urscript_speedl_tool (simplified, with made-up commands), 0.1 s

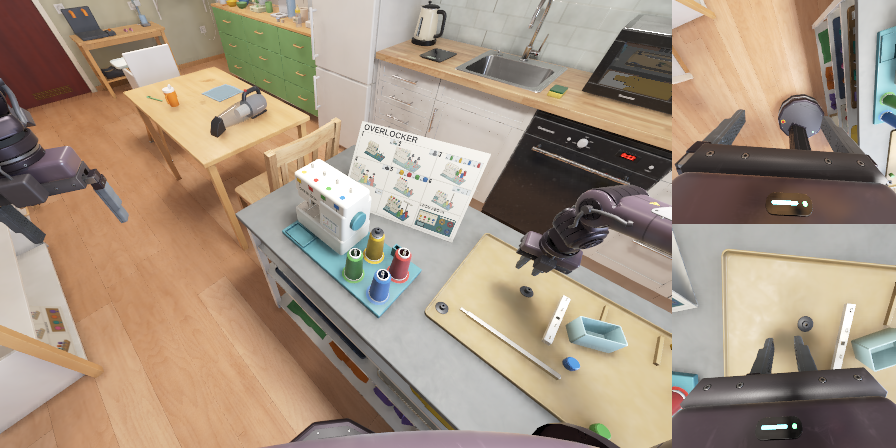R 510 615 388, 11 98 18, 83 1 -55, 29. L -422 332 293, 0 100 -4, 92 1 38, 110. Base. Head -6 48. Camera 730, 0 75 66, 100 0 0

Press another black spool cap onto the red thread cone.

right: speedl(in_tool([0.038, 0.151, 0.135, -0.07, -0.02, 0.50]), a=5)
right: rq_move(189)
left: speedl(in_tool([0.000, 0.000, 0.000, 0.00, 0.00, 0.00]), a=5)
left: rq_move(0)
set_base([0.000, 0.000, 0.00])
set_head([0.00, 0.00])
